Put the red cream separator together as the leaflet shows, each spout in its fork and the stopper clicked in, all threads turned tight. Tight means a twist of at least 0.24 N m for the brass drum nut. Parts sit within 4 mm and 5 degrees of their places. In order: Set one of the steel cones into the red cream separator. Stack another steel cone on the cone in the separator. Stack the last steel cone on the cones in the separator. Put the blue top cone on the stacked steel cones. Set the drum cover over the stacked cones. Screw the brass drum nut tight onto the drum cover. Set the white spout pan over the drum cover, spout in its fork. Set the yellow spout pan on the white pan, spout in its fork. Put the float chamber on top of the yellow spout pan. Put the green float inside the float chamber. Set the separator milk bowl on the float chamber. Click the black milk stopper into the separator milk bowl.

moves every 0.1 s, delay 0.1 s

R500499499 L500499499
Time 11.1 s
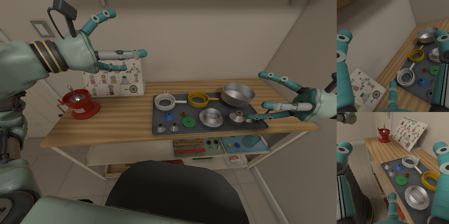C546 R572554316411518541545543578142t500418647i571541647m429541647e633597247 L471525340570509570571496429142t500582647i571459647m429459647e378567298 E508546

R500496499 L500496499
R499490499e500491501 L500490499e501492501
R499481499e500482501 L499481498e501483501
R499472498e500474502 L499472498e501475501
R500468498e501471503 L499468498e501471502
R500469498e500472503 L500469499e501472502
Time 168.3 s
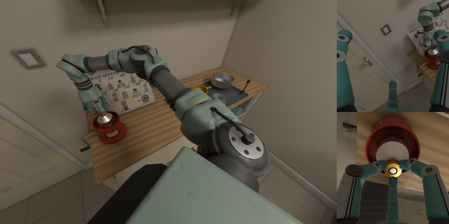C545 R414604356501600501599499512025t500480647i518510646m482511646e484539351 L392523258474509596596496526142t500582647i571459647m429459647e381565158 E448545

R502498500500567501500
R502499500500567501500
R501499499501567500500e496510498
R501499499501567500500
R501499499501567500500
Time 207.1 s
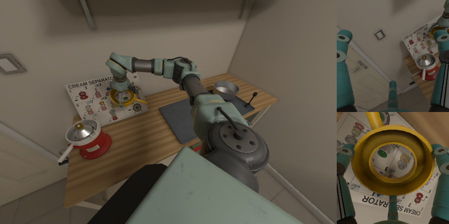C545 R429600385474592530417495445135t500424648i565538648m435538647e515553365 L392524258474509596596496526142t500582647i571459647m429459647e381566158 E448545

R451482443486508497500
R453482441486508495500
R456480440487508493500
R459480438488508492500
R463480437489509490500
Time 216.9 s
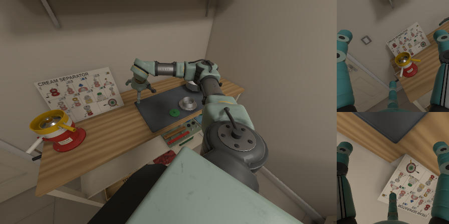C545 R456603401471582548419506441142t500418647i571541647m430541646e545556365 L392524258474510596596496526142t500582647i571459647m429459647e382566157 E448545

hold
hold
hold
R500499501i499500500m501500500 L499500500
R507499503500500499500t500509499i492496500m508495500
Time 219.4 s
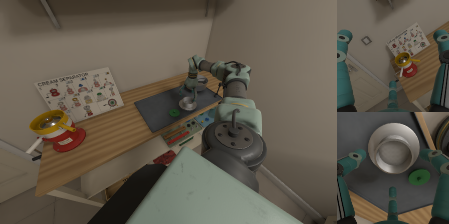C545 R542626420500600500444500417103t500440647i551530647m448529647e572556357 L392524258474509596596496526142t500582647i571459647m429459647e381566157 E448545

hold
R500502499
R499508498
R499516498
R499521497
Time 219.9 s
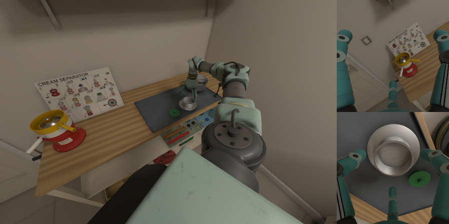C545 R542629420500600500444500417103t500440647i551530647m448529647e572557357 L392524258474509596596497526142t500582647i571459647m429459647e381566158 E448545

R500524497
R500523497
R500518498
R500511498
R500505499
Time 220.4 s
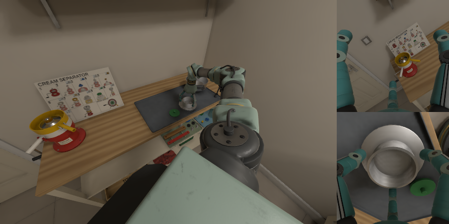C545 R542639420500600500444500417103t500440647i551530647m448529647e570560358 L392524258474509596596497526142t500582647i571459647m429459647e381566157 E448545

hold
hold
hold
Rt500507500i497498500m503499500
Rt500508500m504498500
Rt500506500i496498500
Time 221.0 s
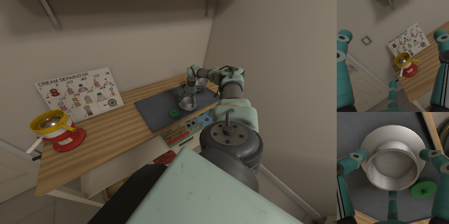C545 R542639420500600500444500417096t500446647i550529647m450529647e570560358 L392524258474509596596497526142t500582647i571459647m429459647e381566158 E448545

Rt500501500i496498500m504498500
Ri496498500m504498500
Ri496497500m504498500
Rt500501500i496497500m504498500
Rt500503500i500500499m499500500
Rt500504500
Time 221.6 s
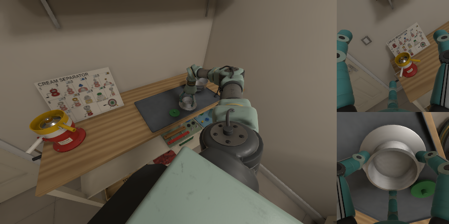C545 R542639420500600500444500417089t500448647i546527646m453527647e570560358 L392524258474509596596497526142t500582647i571459647m429459647e381566157 E448545

Ri494497500m506497500
Rt500512499i482489498m519489497
R500498498t500521497i472483494m530483493
R500497498t500523496i470483492m531483492
R500493498
R499486498501500500500
R494475498504499500500
R488464498508498500500
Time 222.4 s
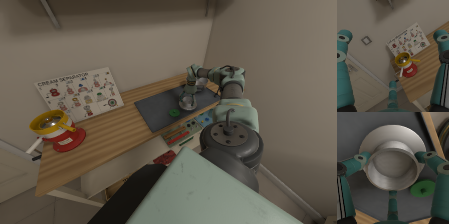C545 R542636420500600501444501417085t500449647i543525646m456525647e571558357 L392523258474509596596497526142t500582647i571459647m429459647e381566157 E448545

R479452497512496500500
R472445496516495500500
R465441495519493500500
R460441494521492500500
R456443493521491501500
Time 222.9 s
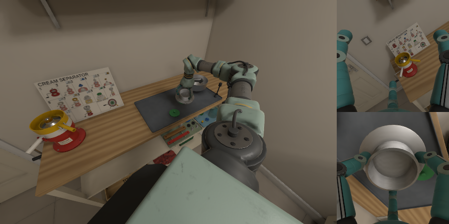C545 R531616419500598522450519415085t500450647i543525646m456525647e578553354 L392524258474509596596497526142t500582647i571459647m429459647e381566157 E448545

R453446491520491501500
R450450490518490502500
R448455488516489502500e484494509 Le500500501
R449463488513489502500e479494510
R454471488510491502500e479494510
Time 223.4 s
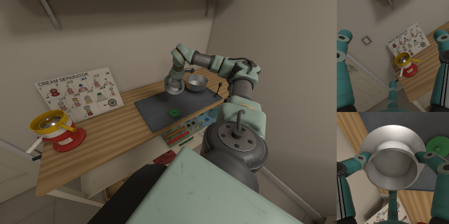C545 R510595417493588548463542417085t500450647i543525646m456525647e575551356 L392524258474509596596497526142t500582647i571459647m429459647e381566158 E448545

R464481490507493502500
R474488492504495501500
R486493495502497501500
hold
hold
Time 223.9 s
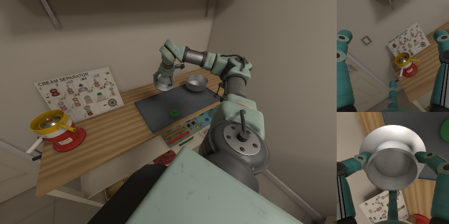C545 R496588414487583554469548418085t500450647i543525646m456525647e570550359 L392524258474509596596496526142t500582647i571459647m429459647e381566157 E448545

hold
B500500501
B502501508
B506504520
B511507535
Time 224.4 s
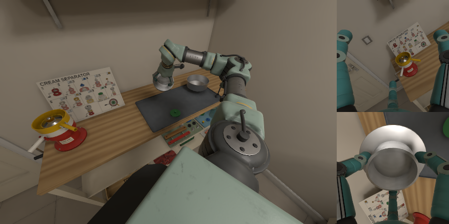C545 R496588414486583554469548418085t500450647i543525646m456525647e568550358 L392523258474509596596497526142t500582647i571459647m429459647e379566157 E448545

B515509548
B518511559
B520513567
B522515572
B522515574
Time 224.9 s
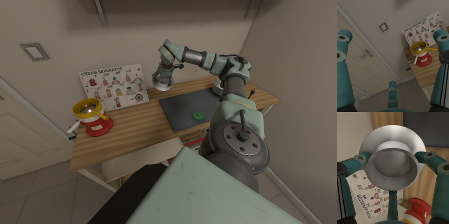C545 R496589414486583554469548418085t500450647i543525646m456525647e569550358 L392524258474509596596496526142t500582647i571459647m429459647e381566157 E448545

B521514572
B520513567
B518511559
B515509549
B511507535
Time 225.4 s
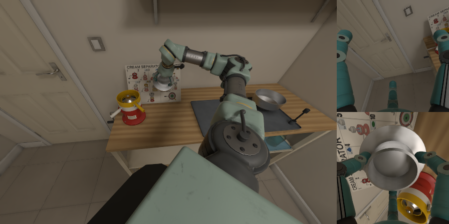C545 R497588414487583554469548418085t500450647i543525646m456526647e571550358 L392524258474509596596496526142t500582647i571459647m429459647e382566157 E448545

Ri470485492m530484492 B506504520
hold
hold
hold
hold
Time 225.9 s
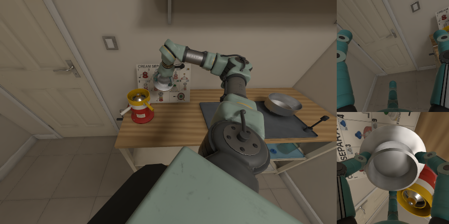C545 R497588414486583554469548418085t500450647i543525646m456526647e570550359 L392523258474509596596497526142t500582647i571459647m429459647e380566157 E448545

hold
hold
hold
hold
hold
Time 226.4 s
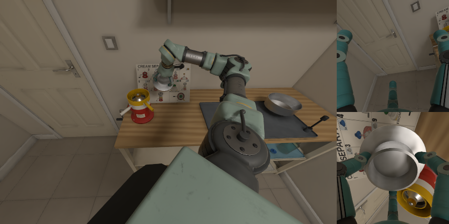C545 R496588414487583554469548418085t500450647i543525646m456526647e570550359 L392524258474509596596496526142t500582647i571459647m429459647e381566158 E448545

hold
hold
hold
R494497496500499500500
R486496494498497499500
R472492489496494498500
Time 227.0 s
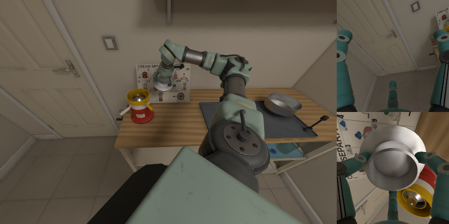C545 R494588413486584553470547417085t500450647i543525646m456526647e568550359 L392524258474509596596497526142t500582647i571459647m429459647e381566157 E448545

R461489485492491497500
R449484480488489495500
R442480477483487493500
R439474474479487490500
R441472473476487488500
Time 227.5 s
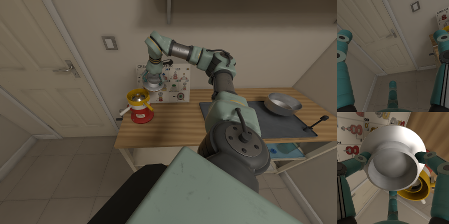C545 R476584407486592536485534407085t500450647i543525646m456526647e546544365 L392524258474509596596497526142t500582647i571459647m429459647e381566157 E448545

R449476473476489487500
R458484476479490488500
R471499482484493491500m531485492
R482513488490496494500
R492525494495498497500
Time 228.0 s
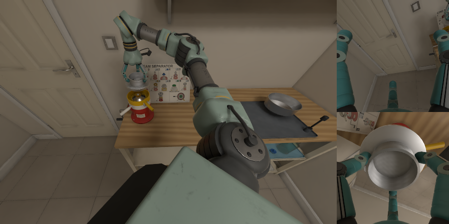C545 R456579396500600502504502400085t500450647i543525646m456526647e518535364 L392524258474509596596496526142t500582647i571459647m429459647e382566158 E448545

R498530497
R501525499
R502518499
R501508499
hold
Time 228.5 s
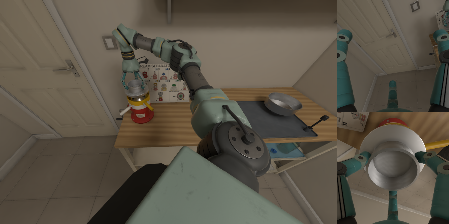C545 R455589395501600501505500400085t500450647i543525646m456526647e518541364 L392524258474509596596497526142t500582647i571459647m429459647e381566157 E448545

hold
hold
R501500499499500500500
R501503499
R502506499499500501500
R502508499
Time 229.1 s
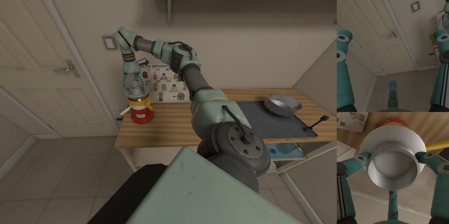C545 R455590395501600500505500400085t500450647i543525646m456526647e518542365 L392524258474509596596496526142t500582647i571459647m429459647e381566157 E448545

R502509499
R501509498
R501507499
R501505499
hold
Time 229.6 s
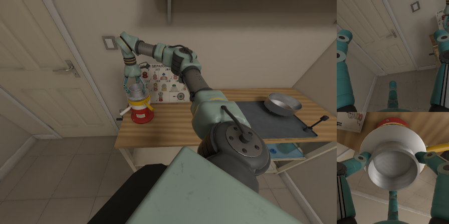C545 R455595395500600499505499400085t500450647i543525646m456526647e519544365 L392524258474509596596496526142t500582647i571459647m429459647e381566157 E448545

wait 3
Rt500517498i477488496m523488496
Rt500506500i492496500m508496500
Rt500499500i501500500m499500500
Rt500498500i502501500m498501500
Rt500497500i502501500m498502500
Rt500496500i503502500m497502500
Rt500493500i505503500m495503500
Rt500495500m496502500
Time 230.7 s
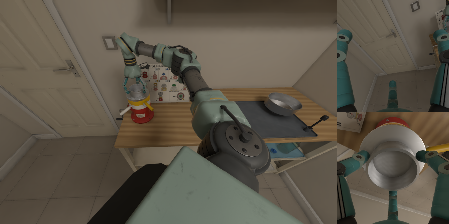C545 R455595395500600499505499400096t500444647i548528647m451529647e519545365 L392524258474509596596496526142t500582647i571459647m429459647e381566157 E448545

Rm498501500
hold
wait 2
R501497499
R501493499
R501488499
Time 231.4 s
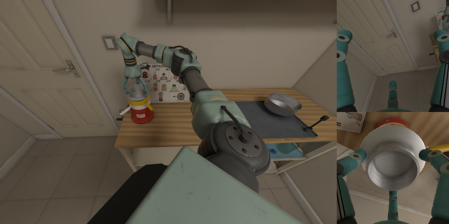C545 R455594395500600499505499400101t500441647i551529647m449530647e519544365 L392524258474509596596496526142t500582647i571459647m429459647e381566157 E448545

R501479499
R501471499
R501462499
R500457498
R500458498
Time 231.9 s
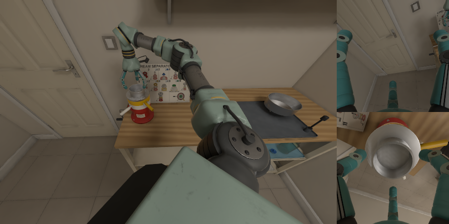C545 R455582395500600500505500400101t500441647i551529647m449530647e517536364 L392524258474509596596496526142t500582647i571459647m429459647e381566157 E448545

R501462499
R501471499
R501479499
R501488499
hold
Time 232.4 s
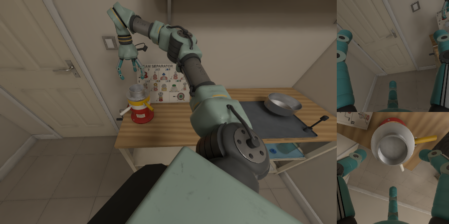C545 R455571395500600499505499400101t500441647i551529647m449530647e515529362 L392524258474509596596496526142t500582647i571459647m429459647e381566158 E448545

hold
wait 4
R502500499
hold
hold
hold
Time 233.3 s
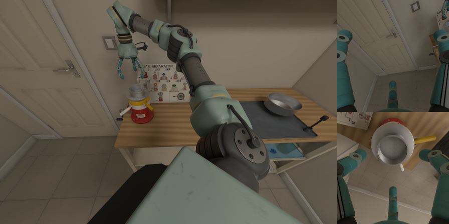C545 R455571395500600499505499400101t500441647i551529647m449530647e515529362 L392524258474509596596496526142t500582647i571459647m429459647e381566157 E448545

R504500501502501501500t500506500i497498500m503498500
R509502503506502503500t500514500i490494500m509494500
R518506508512504507500t500512500i490494500m510494500
R527510513517506510500i490494500m510494500
R537516518522508513500t500506500i490494500m510494500
R545522521525509514500t500511500i490494500m510494500
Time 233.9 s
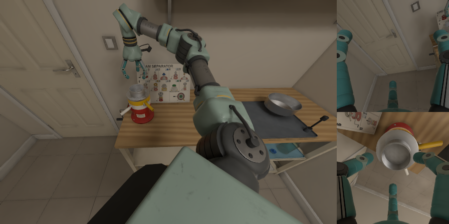C545 R463575400491598519497518402072t500455647i538522647m462522647e532536365 L392524258474509596597496526142t500582647i571459647m429459647e381566157 E448545

R549528521524510513500t500512500i489494500m511494500
R550531520521511511500t500513500i489494500m511494500
R546531517517510508500t500513500i489494500m511493500
R541529514512509505500t500503499i497498499m503498499
R531522510508506503500t500510496i488493495m512493495
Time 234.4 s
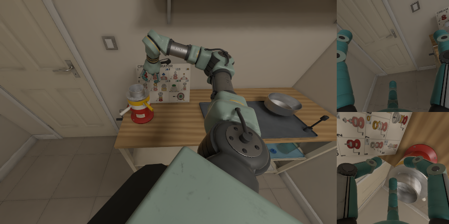C545 R483588410482585549478545414037t500473647i523514647m476514647e560549362 L392524258474509596596497526142t500582647i571459647m429459647e381566158 E448545

R522515506504504502500t500503500i498498500m503498500
R512508503502502501500t500509498i491494497m510494497
Rt500513495i484491492m516491492
Rt500500501i500500501m501500500
Rt500503500i495498499m505497499
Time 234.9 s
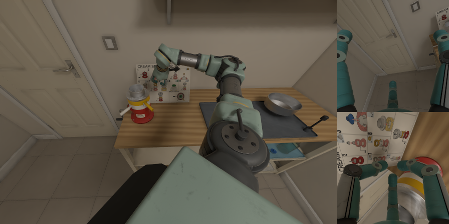C545 R489592412483583553474548416007t500486642i509505641m491505641e566551360 L392524258474509596596496526142t500582647i571459647m429459647e381566158 E448545

Rt500492504i510506506m490506506
Rt500495502i507504503
Ri507504503
R500498499
R500497499
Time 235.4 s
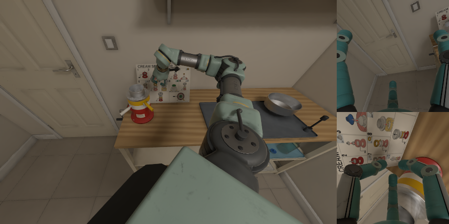C545 R489592412483583553474548416026t500478646i518511646m482511647e566551360 L392524258474509596596496526142t500582647i571459647m429459647e381566158 E448545

hold
hold
hold
B500500499
B498501492
B494503480
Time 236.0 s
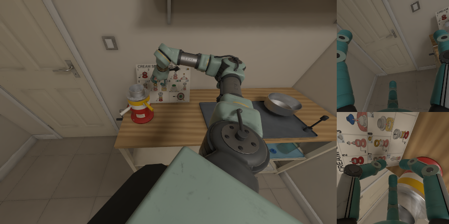C545 R489592412483583553474548416027t500478647i519511647m481511647e566551360 L392524258474509596596496526142t500582647i571459647m429459647e381566158 E448545

B490506465
B487508452
R502497497 B484509441
B481510433
B480512428
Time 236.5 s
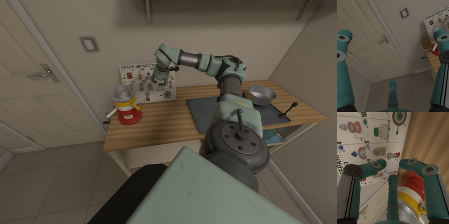C545 R489592412483583553474548416027t500478647i519511647m481511647e570551357 L392523258474509596596497526142t500582647i571459647m429459647e380566160 E448545

B480512426
B480512428
B481511433
B483510440
B487508450
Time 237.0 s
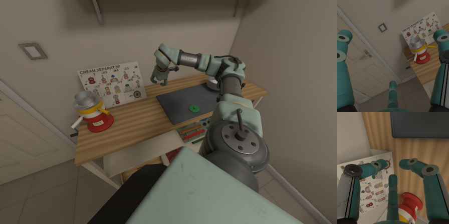C545 R488592412483583553474548416027t500478647i519511647m481511647e568551358 L392524258474509596596497526142t500582647i571459647m429459647e379566160 E448545

B490506463
B494503478
hold
hold
hold
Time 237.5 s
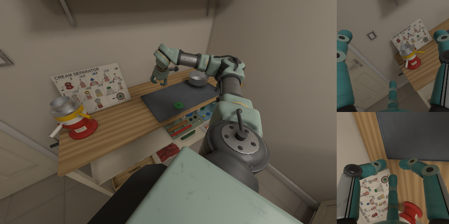C545 R488592412483583553474548416027t500478647i519511647m481511647e565551361 L391524258474509596596496526142t500582647i571459647m429459647e380566158 E448545

hold
hold
hold
hold
hold
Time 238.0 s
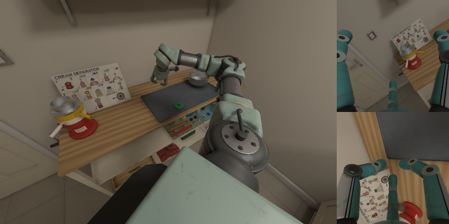C545 R489592412483583553474548416027t500478647i519511647m481511647e565551361 L392524258474509596596497526142t500582647i571459647m429459647e381566158 E448545

R506501501499501500500
R513503503498503499500
R525510506495505499500
R535517509492507498500
R544527511488509497500
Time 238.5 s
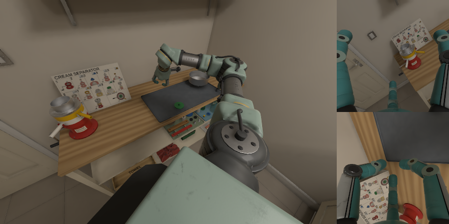C545 R494594414486585550472545415027t500478647i519511647m481511647e569552359 L392524258474509596596496526142t500582647i571459647m429459647e381566158 E448545

R547535513484509496500
R547543512480509496500
R544549511478509496500
R541552509477509497500
R537553507478507497500
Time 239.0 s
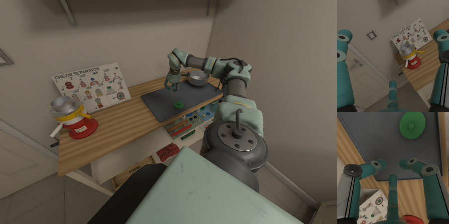C545 R516615419497597523460520410027t500478647i519511647m481511647e570554358 L392524258474509596596497526142t500582647i571459647m429459647e381566158 E448545

R530549505481506498500
R523542504484504498500
R515531502490503499500
R508520500494502499500
R504509499
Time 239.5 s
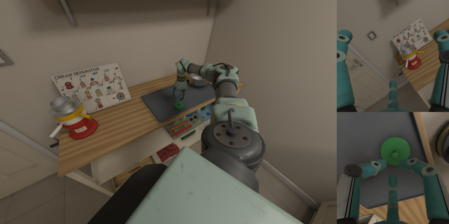C545 R525632420500600501455501411027t500478647i519511647m481511647e562560361 L392524258474509596596497526142t500582647i571459647m429459647e381566157 E448545

hold
R501499498
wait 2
R500499499
R499500498
R499503497
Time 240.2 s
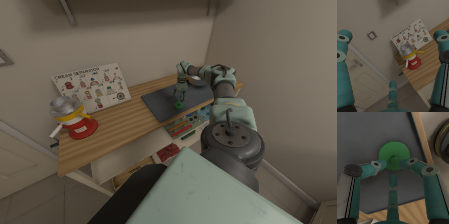C545 R526634420500600500454500411027t500478647i519511647m481511647e562560361 L392524258474509596596497526142t500582647i571459647m429459647e381566157 E448545

R498506496
R498511497
R498516497
R499519497
R500519498
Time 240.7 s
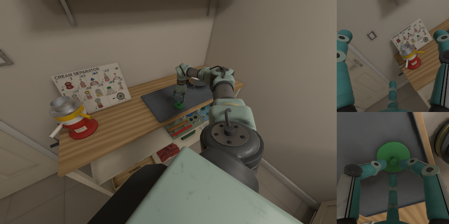C545 R525639419500600500454500411027t500478647i519511647m481511647e561563361 L392524258474509596596497526142t500582647i571459647m429459647e381566158 E448545

R500515498
R500509499
R500504498
hold
hold
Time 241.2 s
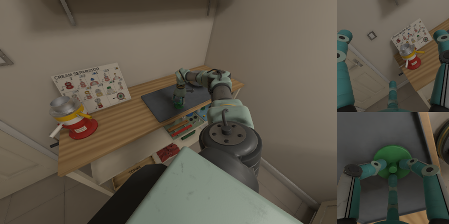C545 R525645419500600500454500411027t500478647i519511647m481511647e559565361 L392524258474509596596497526142t500582647i571459647m429459647e381566157 E448545

hold
Rt500504500i497498500m504497500
Rt500505500i496497500m505497500
Rt500505500i496497500m505497500
Rt500505500i495498500m505497500
Rt500505500i495498500m505497500
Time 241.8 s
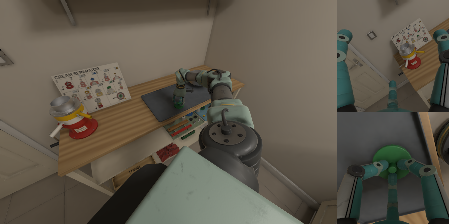C545 R525645419500600500454500411017t500483647i515508647m486508647e559565361 L392524258474509596596497526142t500582647i571459647m429459647e381566157 E448545

Rt500505500i495498500m505497500
Rt500501500i499499500m502499499
Rt500504497i494496496m507496495
Rt500509495i489493493m512493492
Rt500511494i486492491m515492491
